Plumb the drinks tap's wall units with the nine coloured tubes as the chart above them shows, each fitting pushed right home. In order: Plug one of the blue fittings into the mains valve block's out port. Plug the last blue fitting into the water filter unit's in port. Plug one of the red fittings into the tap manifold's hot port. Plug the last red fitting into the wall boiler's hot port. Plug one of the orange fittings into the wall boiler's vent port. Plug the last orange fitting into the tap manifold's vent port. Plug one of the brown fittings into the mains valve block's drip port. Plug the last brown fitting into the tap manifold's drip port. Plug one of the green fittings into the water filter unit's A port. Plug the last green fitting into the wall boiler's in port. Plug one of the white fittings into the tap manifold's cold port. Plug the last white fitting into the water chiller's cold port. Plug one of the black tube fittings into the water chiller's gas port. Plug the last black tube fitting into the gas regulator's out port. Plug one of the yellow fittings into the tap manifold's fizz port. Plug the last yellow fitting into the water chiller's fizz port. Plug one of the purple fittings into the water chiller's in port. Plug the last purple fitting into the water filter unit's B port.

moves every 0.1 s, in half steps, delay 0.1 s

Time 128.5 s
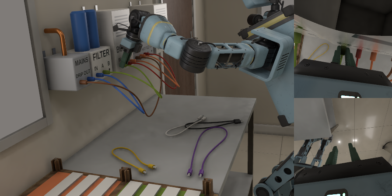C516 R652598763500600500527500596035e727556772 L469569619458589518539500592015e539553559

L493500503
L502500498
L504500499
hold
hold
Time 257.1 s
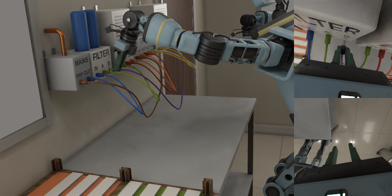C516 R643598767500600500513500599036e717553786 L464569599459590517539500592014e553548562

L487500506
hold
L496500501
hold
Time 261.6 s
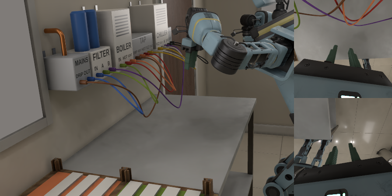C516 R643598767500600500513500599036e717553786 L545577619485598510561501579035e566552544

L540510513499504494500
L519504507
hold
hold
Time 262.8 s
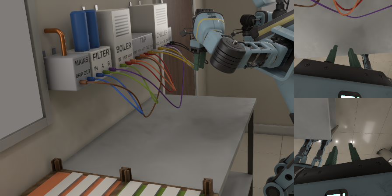C516 R643598767500600500513500599036e717553786 L551579621488599510563500578035e565552545

done
